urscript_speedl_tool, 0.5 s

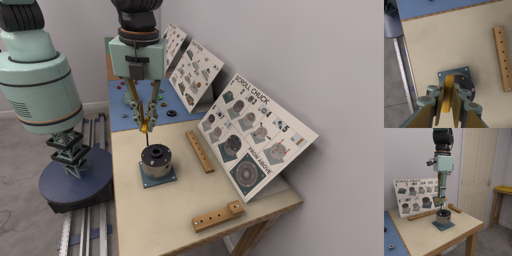R -109 359 459, 0 100 0, 100 0 2, 14. Base. Camera 1419, 6 62 78, 100 -9 0

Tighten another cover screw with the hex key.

speedl(in_tool([-0.001, 0.001, 0.000, 0.00, 0.00, -1.53]), a=5)
rq_move(239)
set_base([0.000, 0.000, 0.000])
